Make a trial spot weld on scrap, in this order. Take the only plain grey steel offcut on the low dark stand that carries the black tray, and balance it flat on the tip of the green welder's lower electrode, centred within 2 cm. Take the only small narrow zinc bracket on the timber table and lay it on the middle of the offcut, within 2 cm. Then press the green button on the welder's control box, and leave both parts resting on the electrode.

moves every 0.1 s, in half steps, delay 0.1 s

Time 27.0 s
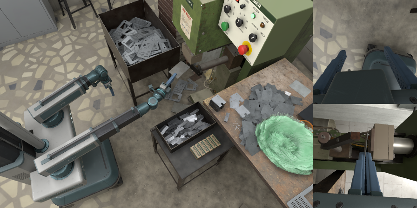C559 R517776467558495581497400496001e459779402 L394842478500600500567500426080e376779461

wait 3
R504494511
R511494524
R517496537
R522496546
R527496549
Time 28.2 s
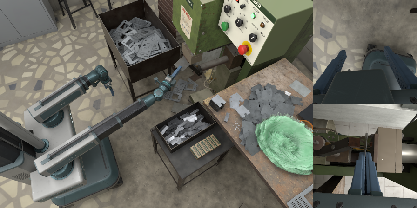C559 R526776482558495581497400496001e469779416 L394842478500600500567500426080e376779461

R515498520
R513498518500500500500
R513500518498500500500
R510502516498500502500
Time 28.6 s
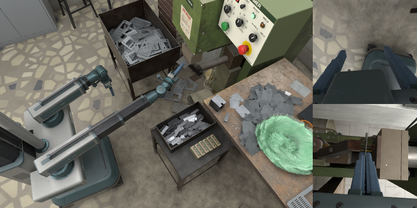C559 R530777488559496581498400497001e473779421 L394842478500600500567500426080e376779461

R506502511
R505502505498500502500
R502502502
hold
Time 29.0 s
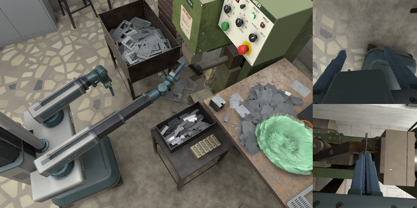C559 R532778491559498581499400498001e475779424 L394842478500600500567500426080e376779461

hold
hold
R500496498500500500525
hold
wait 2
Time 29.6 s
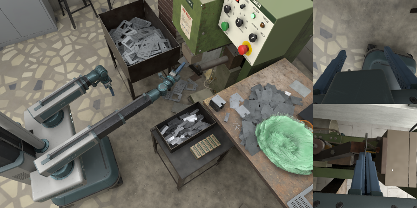C559 R532779491559499581499400499001e475779424 L394842478500600500567500426080e376779461

hold
hold
hold
hold
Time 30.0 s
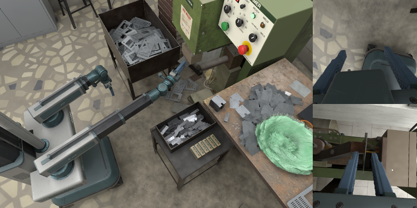C559 R532779491559499581499400499025e475779424 L394842478500600500567500426080e376779461

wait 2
R490496488
R481496477
R477496466
R474496458500500500519
R479496440502500502500
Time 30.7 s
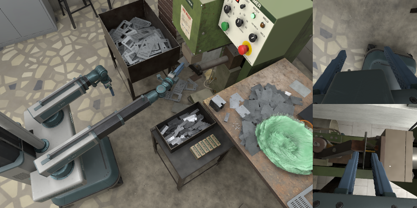C559 R529779487559499581499400499025e472779420 L394842478500600500567500426080e376779461

R487498425503500505500
R505500414508500513500
R517504414513500524500
R526508419516502531500
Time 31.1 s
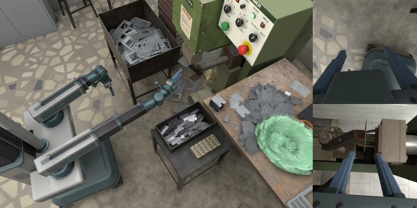C559 R527779471559499581504400496044e469779406 L394842478500600500567500426080e376779461

R527508425518502531500
R529508427516502531500
R531510430516502531500
R534512432515504533500
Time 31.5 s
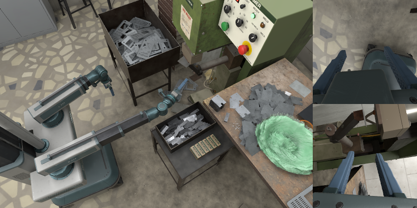C559 R534782453560504580530406482044e475779389 L394842478500600500567500426080e376779461

R538512433515504533500
R538512435515504533500
R538514437513504532500
R539514439513504532500
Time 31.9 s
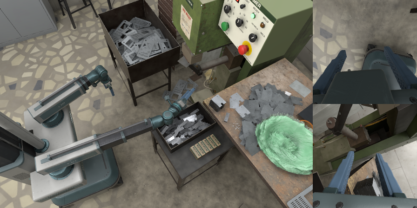C559 R542785438560509579551419471044e482779378 L394842478500600500567500426080e376779461

R541516441513504532500
R545516444513504532500
R548516447513506532500
R554516449513506532500
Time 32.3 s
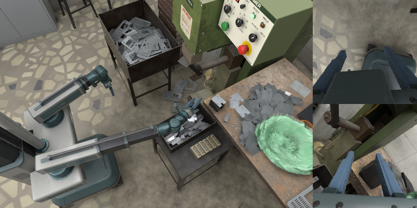C559 R552789426559516579568438461044e492779368 L394842478500600500567500426080e376779461

R558518450511506532500
R560518450511506532500
R560518452511508532500
R562518453511508532500
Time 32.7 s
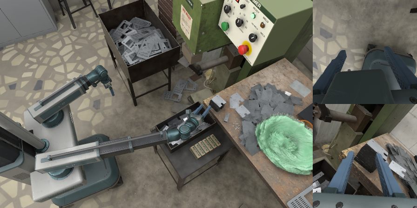C559 R564793416558522578578457454044e502779361 L394842478500600500567500426080e376779461

R564518453511508532500
R568518451511508532500
R565518457509508532500
R560514462508508527500
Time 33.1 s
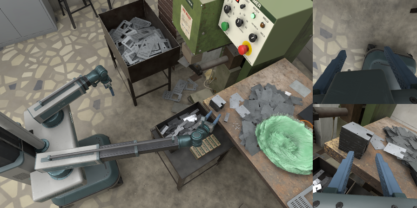C559 R580799405556530577583484446044e522779351 L394842478500600500567500426080e376779461

R549510469507508521500
R536506477504506515500
R522502487503504509500
R509500495
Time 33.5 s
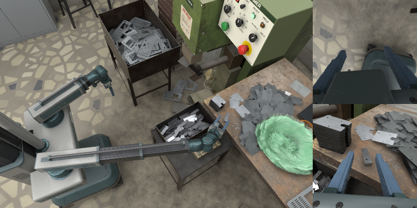C559 R590801399555535576581498442044e530779348 L394842478500600500567500426080e376779461

hold
R498496500500500500500
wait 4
R498496502
hold
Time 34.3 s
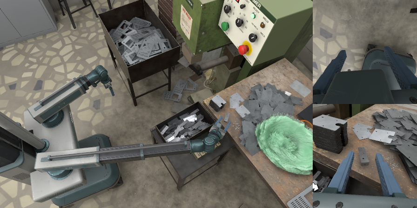C559 R591802398555536576581500441044e531779348 L394842478500600500567500426080e376779461

hold
hold
R505502507498498502500
R512508512493496503500
R514514514491494505500
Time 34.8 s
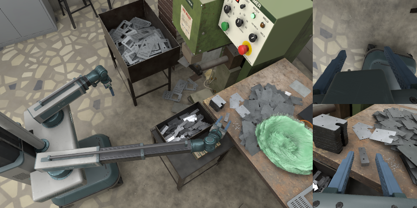C559 R592803400553538576582500442044e534779349 L394842478500600500567500426080e376779461

R510516514491496507500
R507516509491498507500
R503514507493500505500
R502508502493500503500
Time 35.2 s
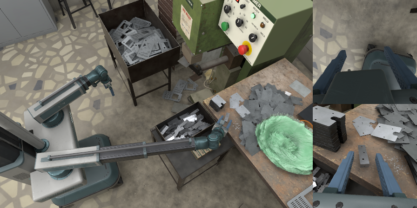C559 R594807402550544574583500444044e538779352 L394842478500600500567500426080e376779461

R500504502496500501500
hold
R498498500
R498496500500500500460
R498496500500500500460
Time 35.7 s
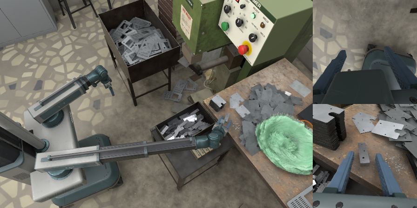C559 R594809403550546573583500444044e538779353 L394842478500600500567500426080e376779461

R498496500500500500460
hold
R500496500500500500469
hold
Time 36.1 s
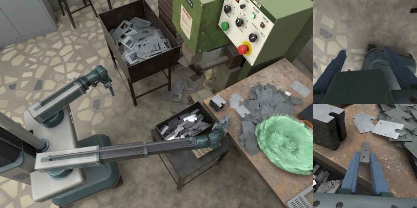C559 R594809403550546573583500444019e538779353 L394842478500600500567500426080e376779461

hold
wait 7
R498494498 L498494500
R498484498e500486500 L498484500e500486500
R498468500e500472500 L498470500e502472500
